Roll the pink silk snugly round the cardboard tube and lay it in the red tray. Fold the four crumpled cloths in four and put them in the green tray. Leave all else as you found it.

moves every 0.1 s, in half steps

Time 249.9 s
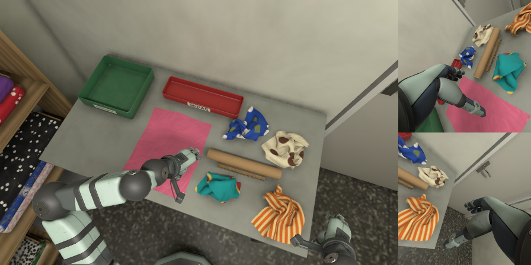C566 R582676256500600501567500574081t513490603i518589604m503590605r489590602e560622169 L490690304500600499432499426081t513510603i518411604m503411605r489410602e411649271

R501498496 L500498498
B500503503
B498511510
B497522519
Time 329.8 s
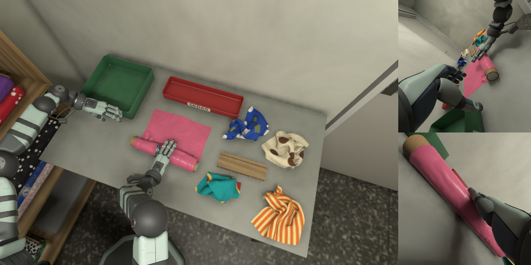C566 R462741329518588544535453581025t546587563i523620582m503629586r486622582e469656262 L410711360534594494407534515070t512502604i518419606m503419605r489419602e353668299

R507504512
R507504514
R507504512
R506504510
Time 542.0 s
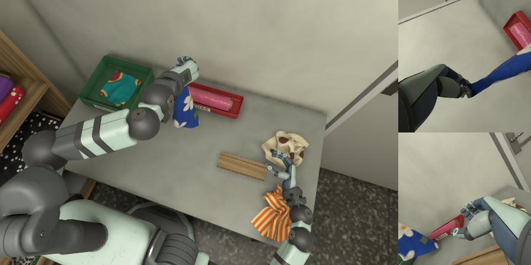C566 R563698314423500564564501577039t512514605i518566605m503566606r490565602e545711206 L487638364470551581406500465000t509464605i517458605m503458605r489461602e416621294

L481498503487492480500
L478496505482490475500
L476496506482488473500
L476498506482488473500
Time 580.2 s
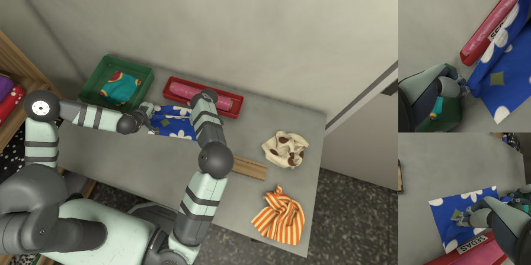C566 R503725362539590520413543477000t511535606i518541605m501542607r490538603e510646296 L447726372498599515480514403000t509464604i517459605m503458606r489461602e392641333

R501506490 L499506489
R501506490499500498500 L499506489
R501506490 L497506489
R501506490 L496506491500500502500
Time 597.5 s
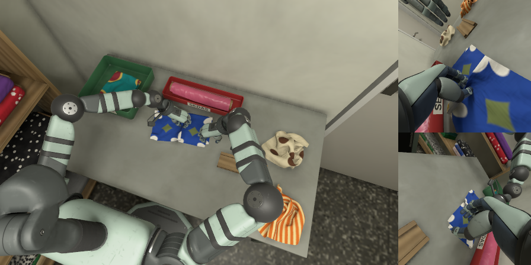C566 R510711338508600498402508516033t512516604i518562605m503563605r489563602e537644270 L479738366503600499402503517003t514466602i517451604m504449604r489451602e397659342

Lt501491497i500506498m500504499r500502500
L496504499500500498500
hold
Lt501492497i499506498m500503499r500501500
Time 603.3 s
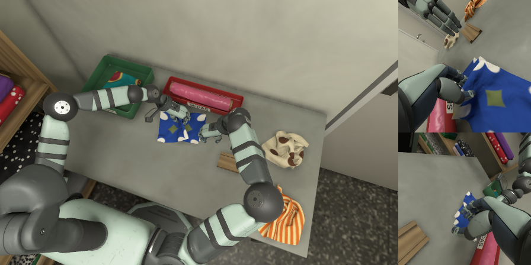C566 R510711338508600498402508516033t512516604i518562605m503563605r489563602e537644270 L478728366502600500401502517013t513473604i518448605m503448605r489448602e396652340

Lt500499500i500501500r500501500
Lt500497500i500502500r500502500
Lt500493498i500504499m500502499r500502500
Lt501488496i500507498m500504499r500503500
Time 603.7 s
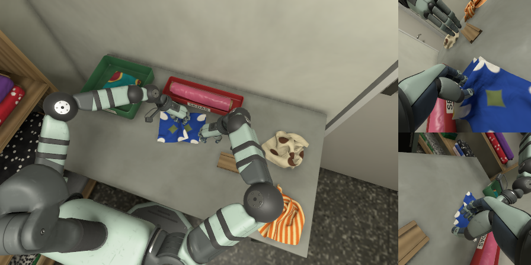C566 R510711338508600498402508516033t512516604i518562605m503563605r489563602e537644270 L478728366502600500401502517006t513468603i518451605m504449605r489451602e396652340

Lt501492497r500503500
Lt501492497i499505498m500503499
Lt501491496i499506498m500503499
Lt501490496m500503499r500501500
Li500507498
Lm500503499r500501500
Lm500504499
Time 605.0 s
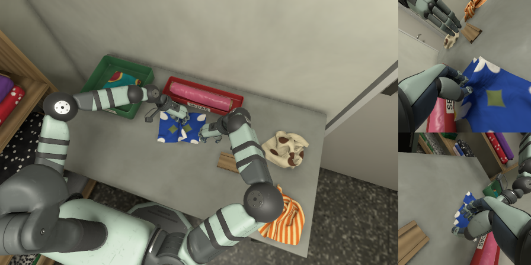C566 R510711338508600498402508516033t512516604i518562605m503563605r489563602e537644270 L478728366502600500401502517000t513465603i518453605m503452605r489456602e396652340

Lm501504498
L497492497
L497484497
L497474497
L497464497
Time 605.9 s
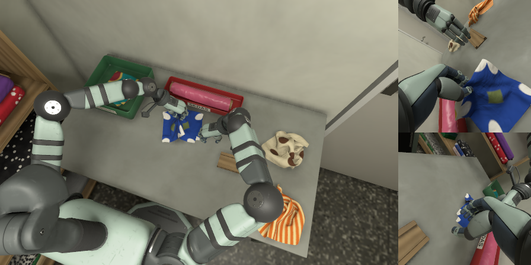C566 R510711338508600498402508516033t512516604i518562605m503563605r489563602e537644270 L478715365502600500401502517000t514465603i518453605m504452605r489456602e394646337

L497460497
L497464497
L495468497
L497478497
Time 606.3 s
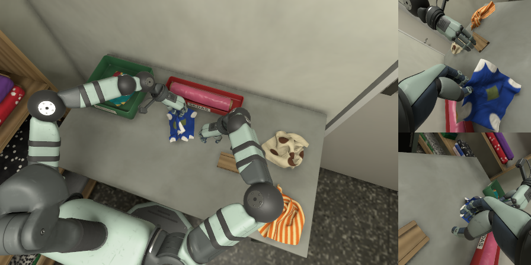C566 R510711338508600498402508516033t512516604i518562605m503563605r489563602e537644270 L477708365502600500401502517000t514465603i518453605m504452605r489456602e393642334

L497486497
hold
hold
hold
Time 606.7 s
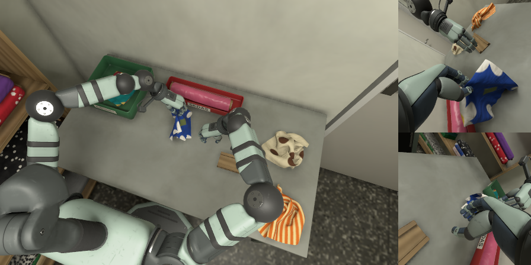C566 R510711338508600498402508516033t512516604i518562605m503563605r489563602e537644270 L477706365502600500401502517000t514465603i518453605m504452605r489456602e392642334

hold
hold
hold
hold
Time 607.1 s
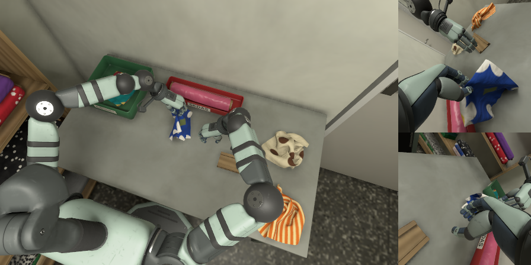C566 R510711338508600498402508516033t512516604i518562605m503563605r489563602e537644270 L477706365502600500401502517000t514465603i518453605m504452605r489456602e392642334

hold
hold
hold
hold
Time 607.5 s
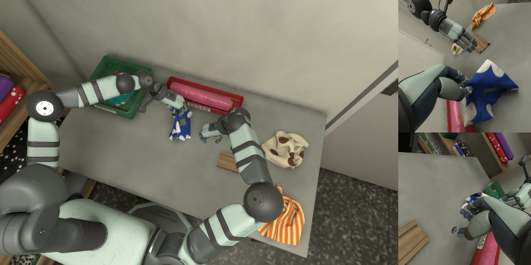C566 R510711338508600498402508516033t512516604i518562605m503563605r489563602e537644270 L477706365502600500401502517000t514465603i518453605m504452605r489456602e392642334

hold
hold
hold
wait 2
L494484499498494500500
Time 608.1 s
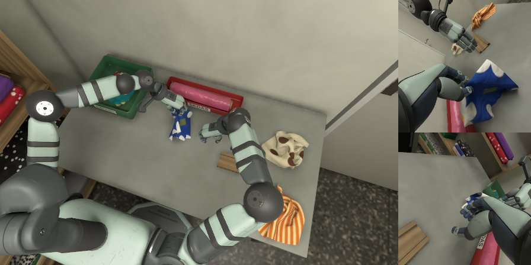C566 R510711338508600498402508516033t512516604i518562605m503563605r489563602e537644270 L477706365502600499401502516000t514465603i518453605m504452605r489456602e392642334

L488466499499486498500e480492497
L478452496501480496500
L470446496501476494500
L463450499500472494500
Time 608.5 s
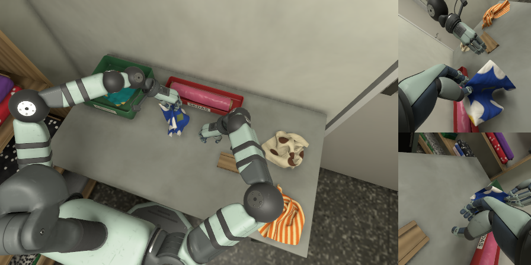C566 R510711338508600498402508516033t512516604i518562605m503563605r489563602e537644270 L472695365506600500400506500000t513465603i518453605m504452605r489456602e385637331

L456462501499472496500
L452472502501472496500
L450478504501472496500
L448482503501472496500
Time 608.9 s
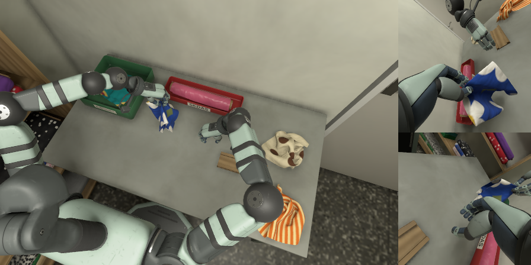C566 R510711338508600498402508516033t512516604i518562605m503563605r489563602e537644270 L462690366509600502403509478000t513465603i518453605m504452605r489456602e373633327

L446482503500472498500
L448480503500474498500
L448480503503474497500
L447482505503472497500
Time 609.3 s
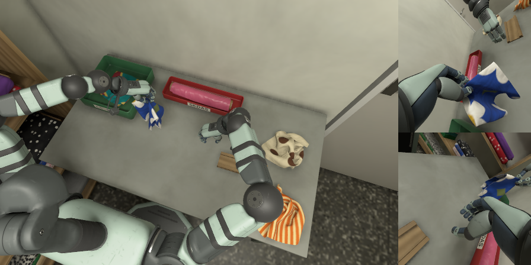C566 R510711338508600498402508516033t512516604i518562605m503563605r489563602e537644270 L452686366510599505409511461000t513465603i518453605m504452605r489456602e363631321

L448482503501472496500
L448482503501472496500e459504481
L445486505500472498500
L441492505500472498500
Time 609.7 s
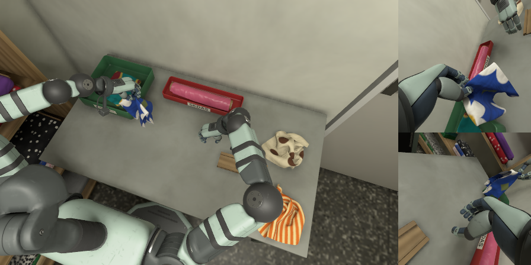C566 R510711338508600498402508516033t512516604i518562605m503563605r489563602e537644270 L439683368511599508421514440000t513465603i518453605m504452605r489456602e353631316

L439494505502472499500e461512484
L437496504502472499500e460524496
L436498506502472499500e460530502
L438500507502472500500e464532503
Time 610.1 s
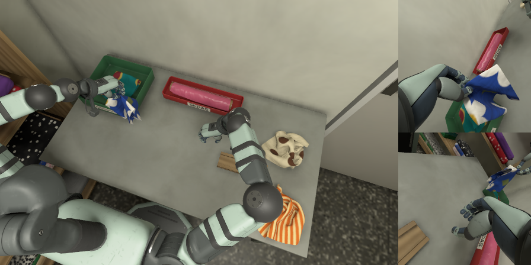C566 R510711338508600498402508516033t512516604i518562605m503563605r489563602e537644270 L425682370511599512436516425000t513465603i518453605m504452605r489456602e344636314

L438500507500472500500e468534504
L438500507500472498500e468534504
L436502506502474499500e470534505
L434508506502478500500e471532499
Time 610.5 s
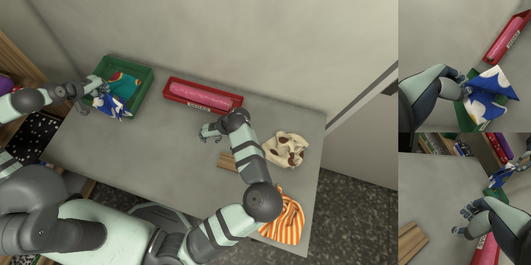C566 R510711338508600498402508516033t512516604i518562605m503563605r489563602e537644270 L411683372509598515453518413000t513465603i518453605m504452605r489456602e336644314

L435514510500482502500e471530493
L435518512500484502500
L439522513502484500500
L448528518500488500500
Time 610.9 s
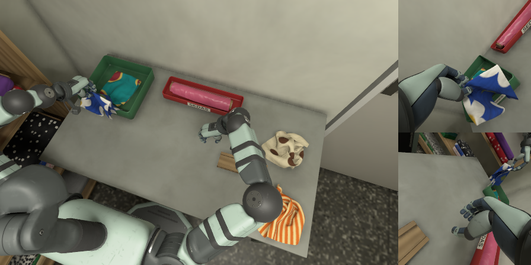C566 R510711338508600498402508516033t512516604i518562605m503563605r489563602e537644270 L397688376507598516464518408000t513465603i518453605m504452605r489456602e329651312

L458532526500492500500
L476538537
L492540546500498502500
L505536553
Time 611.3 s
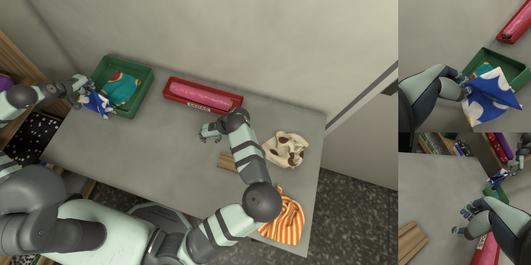C566 R510711338508600498402508516033t512516604i518562605m503563605r489563602e537644270 L392697385506599516467517407000t513465603i518453605m504452605r489456602e327656314

L515530555498500501500
L521528557498500501500
L522528557498500501500
L522528559496500501500
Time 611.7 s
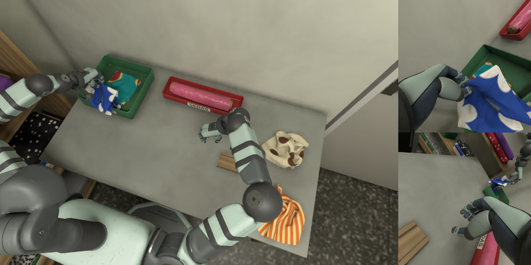C566 R510711338508600498402508516033t512516604i518562605m503563605r489563602e537644270 L396703397505599513467514407000t513465603i518453605m504452605r489456602e335654321

L522528559496500501500
L522528557495500503500
L522530557495500503500
L522532557493500502500
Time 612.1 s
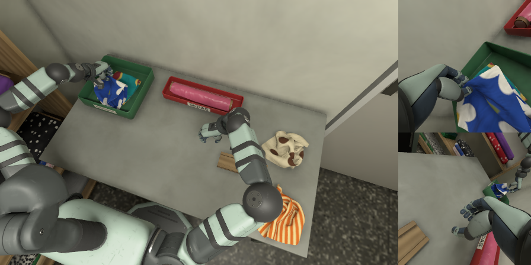C566 R510711338508600498402508516033t512516604i518562605m503563605r489563602e537644270 L401710410503600509466509406000t513465603i518453605m504452605r489456602e347652330

L520534553493500502500
L519534546496500501500
L517532539496500501500
L510526527495500503500
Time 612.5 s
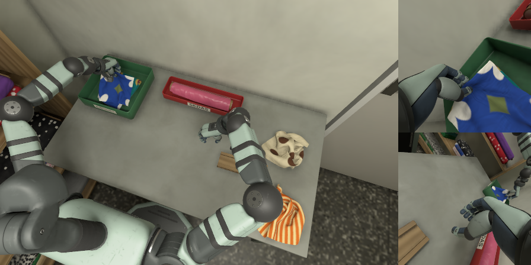C566 R510711338508600498402508516033t512516604i518562605m503563605r489563602e537644270 L405717421502600503466504406000t513465603i518453605m504452605r489456602e360656338

L506518518
L502508507
hold
hold
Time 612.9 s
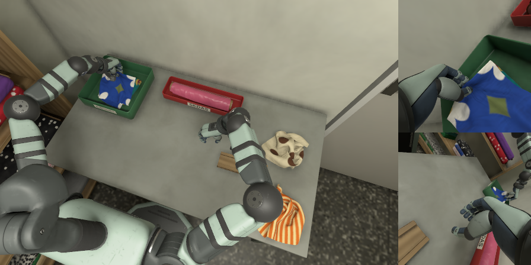C566 R510711338508600498402508516033t512516604i518562605m503563605r489563602e537644269 L406720424501600502466502406000t513465603i518453605m504452605r489456602e364657340

hold
L500498498
L500498498498500500500
L502498499
hold
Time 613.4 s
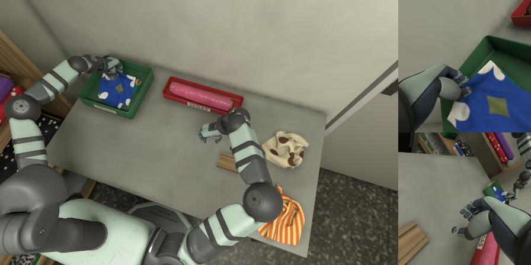C566 R510711338508600498402508516033t512516604i518562605m503563605r489563602e537644270 L406720424501600501466501406000t513465603i518453605m504452605r489456602e364657340

hold
hold
L499500498
L500504502
L503506505
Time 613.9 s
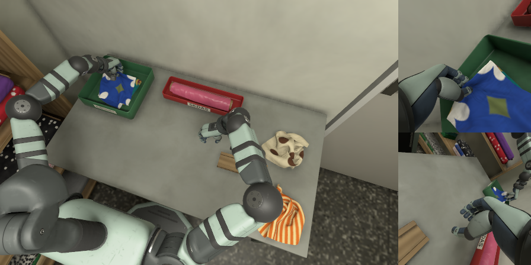C566 R510711338508600498402508516033t512516604i518562605m503563605r489563602e537644270 L406721424501600501466501406000t513465603i518453605m504452605r489456602e365658341

L503506505
L503506505
L503506505
L501506504
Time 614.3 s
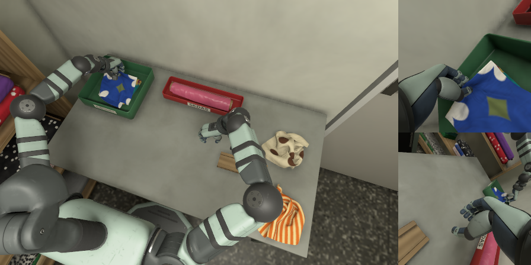C566 R510711338508600498402508516033t512516604i518562605m503563605r489563602e537644270 L407723426501600501466501406000t513465603i518453605m504452605r489456602e367659342

L501508504
L501508502
L503506503498500501500
L503506505
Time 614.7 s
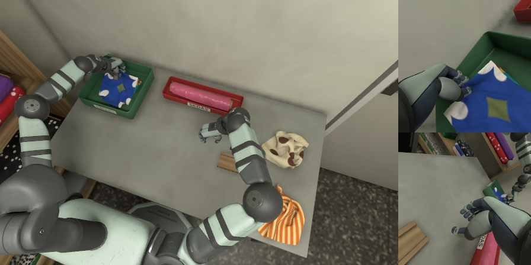C566 R510711338508600498402508516033t512516604i518562605m503563605r489563602e537644270 L407725428500600500466500406000t513465603i518453605m504452605r489456602e369660343

L503508505
L501508502
L500508502
L501508502498500500500
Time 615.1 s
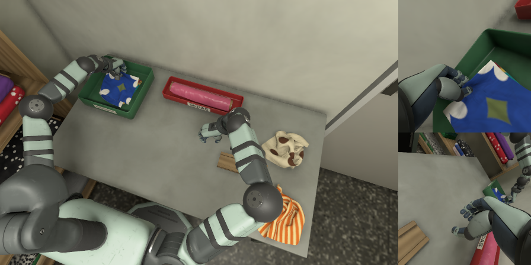C566 R510711338508600498402508516033t512516604i518562605m503563605r489563602e537644270 L408727429500600500466500406000t513465603i518453605m504452605r489456602e370662343

L501508502498500501500
L501508502
L502510500
L502508500498500500500
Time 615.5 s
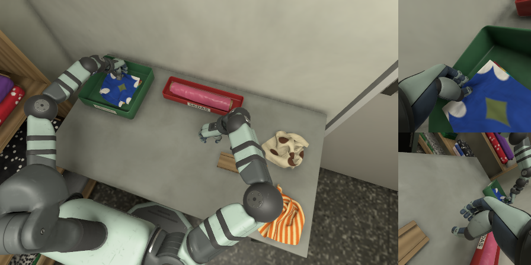C566 R510711338508600498402508516033t512516604i518562605m503563605r489563602e537644269 L408729430500600498466498406000t513465603i518453605m504452605r489456602e373664344

L500506502498500501500
L500506500
hold
hold
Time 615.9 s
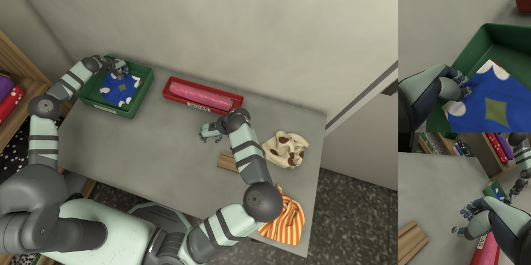C566 R510711338508600498402508516033t512516604i518562605m503563605r489563602e537644269 L408730430499600497466497406000t513465603i518453605m504452605r489456602e375665345

L499498498
hold
Lt501492497i499506498m500503499
L500498498t501494498i499505498
L500498500t501495498i499504498m500502499
L500498500t501499500i499501500m499501500r500497500
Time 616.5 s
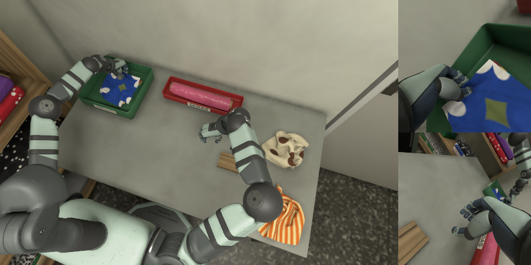C566 R510711338508600498402508516033t512516604i518562605m503563605r489563602e537644269 L408730431499600497466497406000t513465603i518453604m504452605r489456602e375665345

L500498500t500506501i500497500m499497500r500493500
Lt500510502i500494501m500494501r501494499
L500498498t500508501i500495500m500497500r500494500
L500496500t500507501i500494501m500495500r500493500
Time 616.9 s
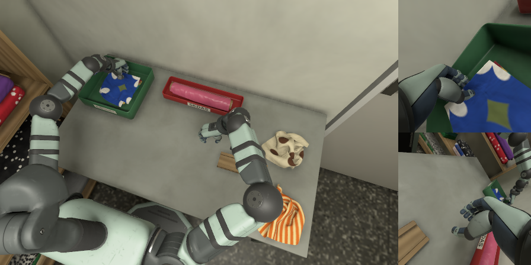C566 R510711338508600498402508516033t512516604i518562605m503563605r489563602e537644269 L408730431499600497466497406014t513474604i517448605m503447605r490449602e376665345

Lt500505500i500495500m500496500r500493500
L500498498
Lr500498500
hold
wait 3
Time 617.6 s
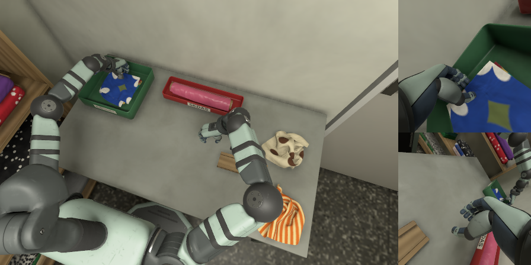C566 R510711338508600498402508516033t512516604i518562605m503563605r489563602e537644269 L409730431499600497466497406022t512478604i518443605m503443605r490443602e376666345

L497498495
hold
hold
hold
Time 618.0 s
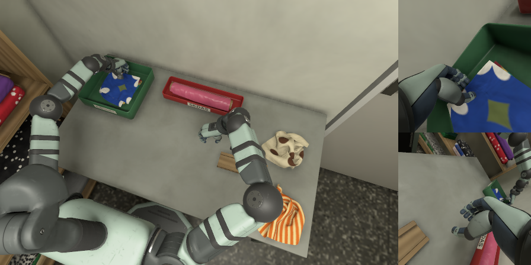C566 R510711338508600498402508516033t512516604i518562605m503563605r489563602e537644269 L408730431499600497466497406022t512478604i518443605m503443605r490443602e376665345

L503488503500500498500
L506474508502500499500t500501500i500499500m500499500r500499500
L504458507504500499500
L503446503t500502500i500499500m500498500r500498500
